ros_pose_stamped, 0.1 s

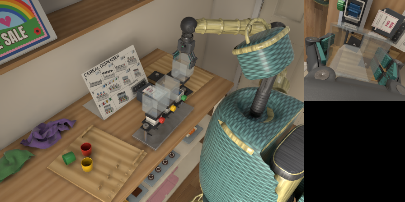R 621 -296 303, 0 0 -100, 99 17 0, 94. Base. Camera -203 785 1229, 52 -53 -67, -69 -72 3
pose: {position: {x: 0.6210, y: -0.2959, z: 0.3034}, orientation: {x: 0.644, y: 0.765, z: 0.002, w: 0.001}}
gripper: {position: 0.0935}
base: {forward: 0.0000, left: 0.0000, turn_left: 0.000}

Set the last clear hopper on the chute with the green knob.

pose: {position: {x: 0.5923, y: -0.2712, z: 0.3105}, orientation: {x: 0.642, y: 0.767, z: 0.001, w: -0.003}}
gripper: {position: 0.0837}
